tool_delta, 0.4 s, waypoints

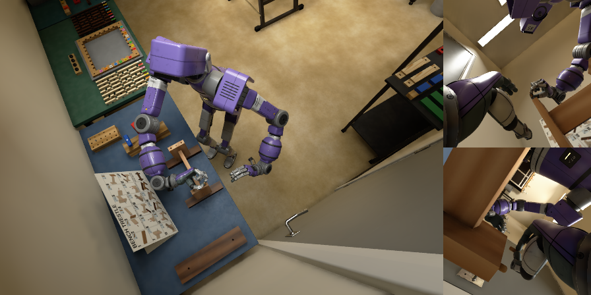R -138 1072 237, 87 -1 -49, 49 0 87, 0, tips 18 37 106, 19 55 107, 6 44 65, -10 42 58. L -14 1179 291, -85 -1 -52, 2 100 -5, 87, tips 15 4 124, 21 -98 125, 4 -98 125, -12 -98 122. Base. Camera 2111, -6 93 36, 100 6 0

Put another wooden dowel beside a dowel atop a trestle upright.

R507499498500501500500t500503499i501495497m500500500r500500500 L500500500500500500501t500500500m500500500r500500500 B500500500
